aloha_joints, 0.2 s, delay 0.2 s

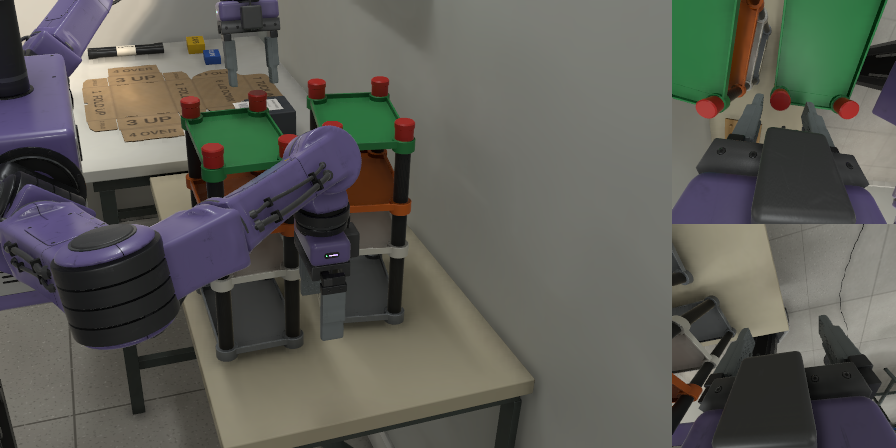R joints 145 73 41 126 71 104 -164, 401 -301 221, 0 0 -100, -5 -100 0, 94. L joints 134 47 77 106 -15 -108 2, 419 119 397, 0 -24 -97, -100 5 -1, 56. Torso joints 709. Base. Camera 137 -1114 821, 29 83 -49, 95 -32 1
[2.338, 0.814, 1.345, 1.856, -0.254, -1.880, 0.027, 0.60, 2.532, 1.280, 0.718, 2.192, 1.245, 1.819, -2.871, 1.00, 0.709, 0.000, 0.000, 0.000]

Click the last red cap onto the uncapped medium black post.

[2.515, 0.982, 1.277, 1.997, -0.090, -2.177, 0.176, 0.99, 2.532, 1.281, 0.718, 2.192, 1.244, 1.818, -2.871, 1.00, 0.709, 0.000, 0.000, 0.000]
